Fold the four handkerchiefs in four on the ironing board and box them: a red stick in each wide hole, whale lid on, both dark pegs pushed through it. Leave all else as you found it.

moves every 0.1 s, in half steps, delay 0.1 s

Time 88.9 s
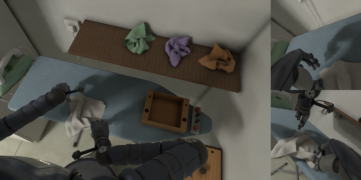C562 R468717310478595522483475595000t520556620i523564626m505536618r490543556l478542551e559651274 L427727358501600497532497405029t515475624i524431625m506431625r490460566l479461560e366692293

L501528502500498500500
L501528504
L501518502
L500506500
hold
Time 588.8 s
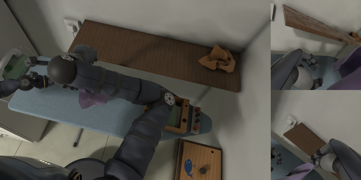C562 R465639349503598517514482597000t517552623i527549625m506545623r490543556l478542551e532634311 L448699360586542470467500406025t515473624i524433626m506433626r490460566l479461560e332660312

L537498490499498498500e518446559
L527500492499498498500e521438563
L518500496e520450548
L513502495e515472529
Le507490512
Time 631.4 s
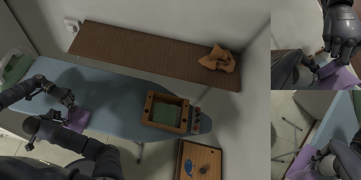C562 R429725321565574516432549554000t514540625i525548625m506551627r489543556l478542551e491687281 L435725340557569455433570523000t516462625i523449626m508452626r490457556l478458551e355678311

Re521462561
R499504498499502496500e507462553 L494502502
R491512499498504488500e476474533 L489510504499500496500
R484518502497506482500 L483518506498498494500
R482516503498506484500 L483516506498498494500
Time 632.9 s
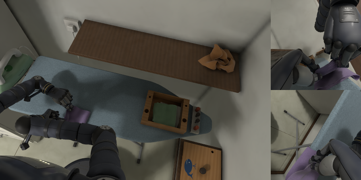C562 R426729322574566513440556557000t513540625i525548625m506551627r489543556l478542551e484679292 L432729341559566454435573521000t516462625i523449626m508452626r490457556l478458551e357679311

hold
R500500496t504523490i495491496m499487493r500500501l500500501 L497502499t501476490i498512495m497510494r500500501
R500500496497502499500t503511495i498501500m500497496r501498503l500500503 L497502497t500488495i500503498m499500497r500501504l501502502
R499502496t502496499i500511502m500508498r500499505l501498506 L496504495t499502498i501490501m500490499r500502508l501501505
Rt502492499i501514501m499511498r500498505l501498507 Lt498507499i500487501m498487500r500501505l501502505
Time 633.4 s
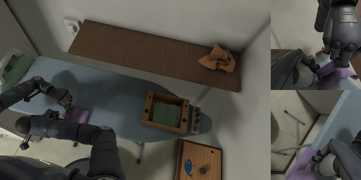C562 R426729321574566512440557557000t513539624i524549625m507553626r490542559l478541553e483679292 L431729340559566455435573521000t517461624i524447626m508449625r490459559l479459553e356679310

Rt503490500i501517501m500512500l501498505 L499502496t498509500i500487500m499487501
Rt501493500i500511498m500507500r500500502l501499503 Li500494499r500500502
Ri499504499m500502501r500500502l500500502 Lt500502500i500499499m500498500l500500502
Rm500499500r500500502l500500501 Lr500500502l500500502
Ri500498500r500500502l500500501 Li500501500r500500502
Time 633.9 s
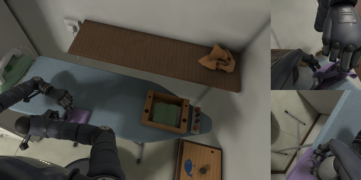C562 R426729321574566512441557557018t515531624i524564625m506563625r490541563l478539559e483679292 L431729340559566454435573521018t515469624i524437625m507437625r490459564l478460558e356679310

Rr500500502 Ll500500502
hold
Rr500499501 Lr500501501
Rr500499501 Ll501501501
hold
L500500500
R497500497498500501500 L494500502
R493498492497500503500 L489500504
R488496490496500506500 L481498507
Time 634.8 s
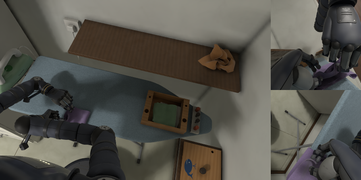C562 R425729321574566511440557556017t516530624i524563625m506563625r490540566l478539560e483680292 L430729340559566454435573521017t515469624i524437625m507437625r490460566l479461560e356679310

R487496488496500506500e498494507 L478496508
R484494487495500508500e498490511 L474496510
R486490486495502508500e501492508 L472496510
R487488483496502508500e501498502 L472494510
R488486485497504510500 L474492510
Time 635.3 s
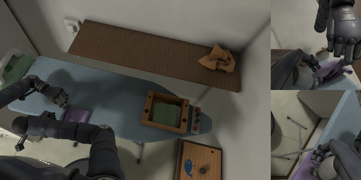C562 R421727317569571508437556554017t515530624i524563625m506563625r490540566l478539560e482678293 L423728343559566454435573521017t515469624i524437625m507437625r490460566l479461560e354677311

R491482488498504511500 L476488511499498503500
R497480493500506513500 L480486510500498504500
R502480493503506514500 L482482509500496506500
R505478492504506516500 L485478510501494508500
R509474490504506516500 L482476509502494510500
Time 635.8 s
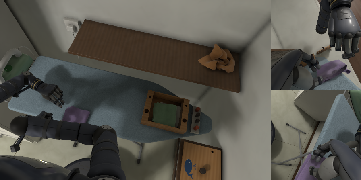C562 R420722314561579505433547557017t515530624i524563625m506563625r490540566l478539560e487680292 L417725346558569456432570519017t515469624i524437625m507437625r490460566l479461560e348675310

R513474489504506516500 L486476507502496510500
R514476491502506512500 L489476506502496510500
R512478493503506509500 L491478505503496507500
R511482494503504507500 L493482503501496504500
R509488495502502506500 L495488504501496502500
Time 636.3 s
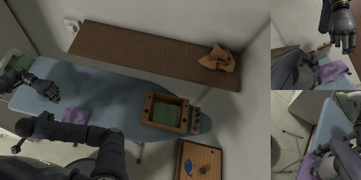C562 R422716312551586505431537563017t515530624i524562625m506563625r490540566l478539560e494681290 L414719348554574460425564518017t515469624i524437625m507437625r490460566l479461560e341671309

L499494503501498502500
R502498499 L500498500
hold
hold
R508496499502500506500t500495500i500505500m500505500 L500496500499496503500
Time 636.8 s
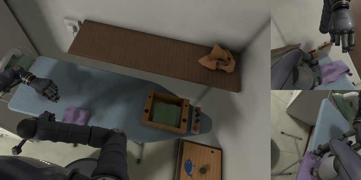C562 R423715312549587505431535563017t515530624i524562625m506563625r490540566l478539560e495682290 L413718348553575461424563517017t515469624i524437625m507437625r490460566l479461560e340671309

R516494498507500512500t500487500i500514500m500514500 L498492501498492507500
R525492499510502520500t500484500i500517500m500517500 L497490499497490510500e474484493
R532492499511502524500 L497490499498486511500
R533492498514502525500 L496488500496484512500
R533492496514502527500 L496488500496482512500
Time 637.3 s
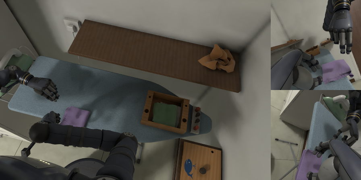C562 R429713312533594513427516566050t515515624i524580625m506580625r490540566l478539560e509683285 L412715348551578464417556507017t515469624i524437625m507437625r490460566l479461560e333667306

R530494495515500529500e580498464 L496488500497482514500
R528496496515500529500e579494460 L496488500497482514500
R526498495515502529500e572496452 L496488500497482514500
R522500492517504528500e564498444 L496488501497482514500
R519504489519504527500 L496490501494486513500
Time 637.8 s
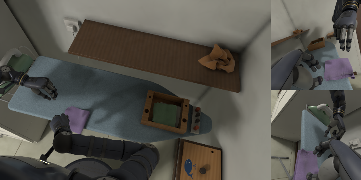C562 R436712311507596527428486568052t515514624i524580625m506580625r490540566l478539560e529682273 L411712349545584470411544490017t515469624i524437625m507437625r490460566l479461560e325661302

R517504489518504525500 L496490500492488514500
R515506490518506525500 L496490500492488514500
R515510490520506525500 L496490501492488514500
R515514490520506525500 L497492503492490514500
R514514491518506525500 L496492501492490514500
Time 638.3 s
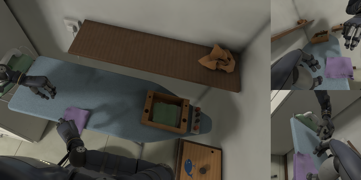C562 R439714309487589544438458566052t515514624i524580625m506580625r490540566l478539560e540682254 L409710349537587468408531477017t515469624i524437625m507437625r490460566l479461560e322656302

R514516491519506527500 L498492501492490512500
R512518493521506526500e508500429 L498490501492488512500
R510522492520506525500e498504437 L498492501492488514500
R509524495520506525500e489506442 L498494501492490514500
R505526496520508525500e482510458 L501494502492490514500
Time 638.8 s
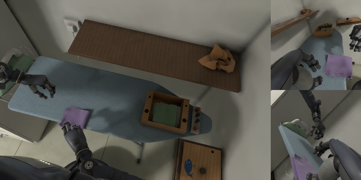C562 R442719307470574560455434559052t515514624i524580625m506580625r490540566l478539560e542683235 L409708349530589465408518466017t515469624i524437625m507437625r490460566l479461560e320652304

R501530497521508522500 L501494502490488512500
R498540501523512521500 L501494502489484511500
R494550500522514519500 L501496502488482509500
R492554501519512516500 L498496501488484509500
R491552503516510513500 L498496501490486508500
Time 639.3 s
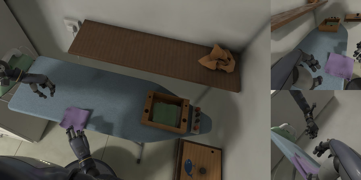C562 R441730307465555576474416548052t515514624i524580625m506580625r490540566l478539560e532688235 L409706349527587459412504452017t515469624i524437625m507437625r490460566l479461560e319649305

R493542505512508510500 L500498500493490505500
R494530502509506507500 L502498499494494502500
R498516501
hold
hold
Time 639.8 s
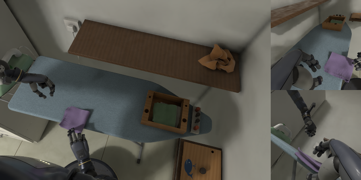C562 R440737308465547581481412543052t515514624i524580625m506580625r490540566l478539560e525692238 L409706349527586457415500447017t515469624i524437625m507437625r490460566l479461560e319648305

hold
R498500507
R496500512
R496498517
R495500521
R493500522
